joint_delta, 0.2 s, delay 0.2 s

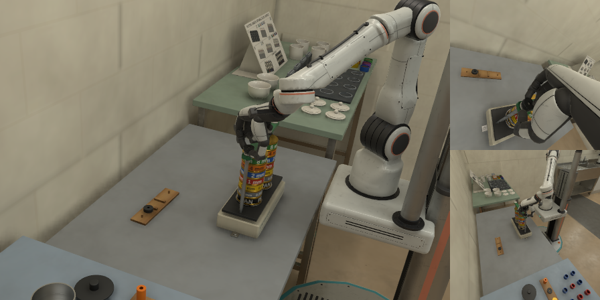R joints -53 -6 125 -67 83 88, 418 223 1019, 4 -4 -100, 77 -64 6, 16, tips 25 41 155, 24 95 157, 9 62 105, -14 57 93, -30 55 84. Torso joints 493. Base. Camera 60 1488 1688, 29 -84 -45, -93 -37 9

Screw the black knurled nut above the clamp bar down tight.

R523485514504483491499t499499500i500497500m500500500r500500500l500500500 B500500500
